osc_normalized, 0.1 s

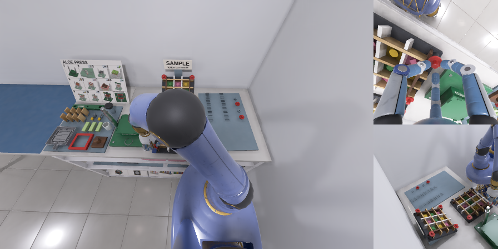R 290 346 89, 1 0 -100, 1 100 0, 24, tips 0 -20 146, 18 10 146, -18 10 146. Base. Head 1 57. Camera 10 153 734, 54 1 -84, 2 -100 0

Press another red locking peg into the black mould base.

[0.000, -0.006, -0.001, 0.000, 0.000, 0.000, 0.66, 0.000, 0.000, 0.000, 0.000, 0.000, 0.000, 0.000, 0.000, 0.000, 0.000, 0.000, 0.000, 0.000, 0.000]
